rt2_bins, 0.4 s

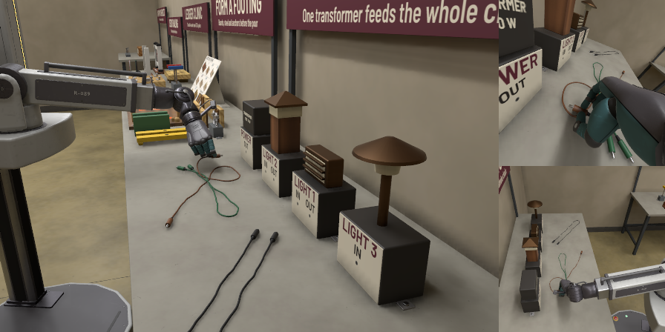R 632 101 884, 36 3 -93, 28 -96 8, 0, tips 17 37 105, 19 56 103, 7 32 70, -8 29 64, -17 31 56. Base. Camera 876 -1189 1309, -10 94 -33, 100 10 -2

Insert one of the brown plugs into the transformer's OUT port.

0 146 149 124 127 127 145 255 128 127 129 128 129 129 128 128 128 128 128 128 128 128 128 128 128 128
